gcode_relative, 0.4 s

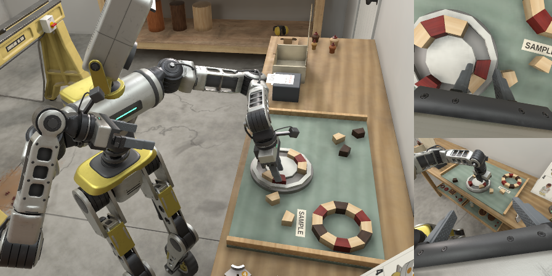R 302 -84 363, 33 79 -53, 95 -26 20, 110. L 464 276 71, 27 16 -95, 51 -86 0, 40. Base. Camera 945 -462 925, -57 53 -63, 72 69 -7

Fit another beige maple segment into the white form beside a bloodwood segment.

T2 G91 G1 X8.6 Y-33.4 Z17.1 A1.3 B-2.0 C11.3 S39.8
